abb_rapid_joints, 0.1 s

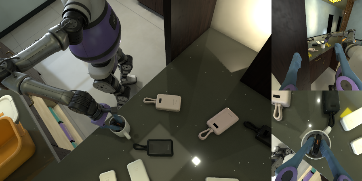R joints 67 129 -81 115 -83 50 4, 261 -650 93, 42 -13 -90, -29 -96 0, 15. L joints 56 25 -7 123 -75 74 12, 368 91 413, 5 -100 -7, -96 -7 29, 100. Torso joints 289. Camera 493 -851 824, -19 44 -88, 98 6 -18
T_ROB_R: MoveAbsJ [67.3,128.6,-80.6,114.9,-82.7,50.4,4.3], vmax, fine, tool0;
T_ROB_R: g_MoveTo 14.9;
T_ROB_L: MoveAbsJ [56.3,25.3,-7.3,123.1,-75.2,74.5,12.5], vmax, fine, tool0;
T_ROB_L: g_MoveTo 100.0;
Set_torso [288.8];

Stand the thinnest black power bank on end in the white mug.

T_ROB_R: MoveAbsJ [67.3,128.6,-80.7,114.9,-82.7,50.3,4.3], vmax, fine, tool0;
T_ROB_R: g_MoveTo 26.0;
